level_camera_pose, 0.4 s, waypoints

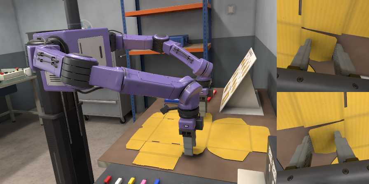R 142 416 714, 2 100 5, 39 -6 92, 45. L 270 416 1022, -2 100 -6, 38 6 92, 45. Base. Camera 443, -3 27 96, 100 9 0
R535604429502600505539494592045 L567604505498600494538506592045 B500500500

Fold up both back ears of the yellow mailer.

R537595434508598517538482591044 L565595500493598482538519591044
